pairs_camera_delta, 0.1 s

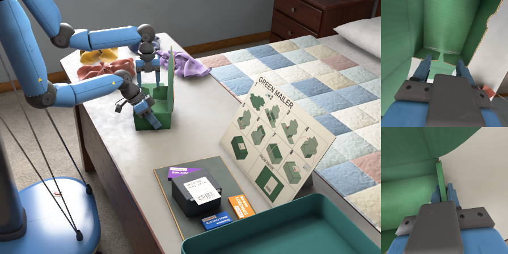R -130 -14 1767, 54 71 45, 10 48 -87, 18. L -173 -178 1900, 0 82 57, -99 6 -9, 64. Base. Camera 1022, 1 -82 -57

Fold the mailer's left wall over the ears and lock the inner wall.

R: position x=+0 y=+17 z=+9 rotation rx=-1.7 ry=-0.2 rz=+0.6 grip=-6 | L: position x=+2 y=-10 z=-2 rotation rx=+0.0 ry=-0.3 rz=+0.4 grip=-40 | base forward=+0 left=+0 turn_left=+0.0
